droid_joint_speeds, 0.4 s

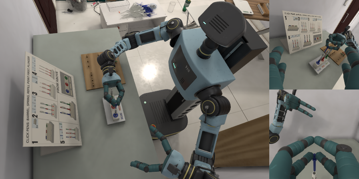R joints 54 21 -46 95 -70 48 -137, 487 108 238, 1 100 -7, 100 -1 1, 0, tips 18 -6 131, 19 7 131, -19 10 132, -19 -9 132. L joints 21 45 37 117 -77 93 -91, 434 321 307, 61 -73 -30, -66 -68 32, 112, tips 19 66 131, 19 -66 131, -19 -66 131, -19 66 131. Torso joints 539. Base. Camera 556 362 875, -23 -41 -88, -96 27 12

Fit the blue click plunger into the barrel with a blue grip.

[-0.06, 0.00, 0.00, -0.01, 0.02, -0.01, -0.06, 1.00, 0.000, 0.000, 0.000, 0.000, 0.000, 0.000, 0.000, 0.000, 0.000, 0.000, 0.000, 0.000, 0.00, 0.00, 0.00, 0.00, 0.00, 0.00, 0.00, 0.00, 0.000, 0.000, 0.000, 0.000, 0.000, 0.000, 0.000, 0.000, 0.000, 0.000, 0.000, 0.000, 0.000, 0.000, 0.000, 0.000]
